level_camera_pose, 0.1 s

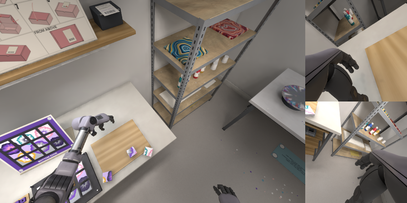R 322 775 -82, 16 99 -3, 3 3 100, 96, tips 15 -12 123, 26 105 124, 5 106 125, -16 106 122, -40 102 103. L -322 869 348, 0 100 0, -67 0 -74, 64, tips 15 -7 124, 24 -86 126, 5 -86 126, -11 -40 66, -27 -37 59. Base. Camera 956, 0 85 53, 100 0 0
R581694229516599497503503600096t500500500i500500500m500500500r500500500l500500500 L419717337500600500433500426064t500500500i500500500m500500500r500500500l500500500 B500500500

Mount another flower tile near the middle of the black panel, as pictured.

L420717337 B457475473
